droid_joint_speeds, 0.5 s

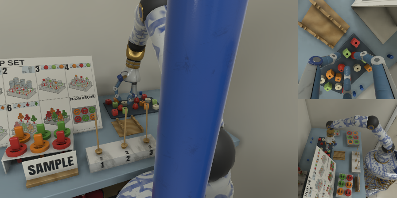R joints -3 36 -16 83 21 62 -31, 596 -27 82, 6 16 -99, 98 19 9, 39, tips 0 -27 146, 24 13 146, -24 14 146. Torso joints 474. Base. Camera -178 248 438, 82 -41 -40, -43 -90 5

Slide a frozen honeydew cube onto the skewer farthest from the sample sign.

[0.04, 0.02, 0.03, 0.02, 0.02, -0.03, -0.11, 0.73, 0.000, 0.000, 0.000, 0.000, 0.000, 0.000, 0.000, 0.000, 0.000, 0.000, 0.000, 0.000, 0.000]
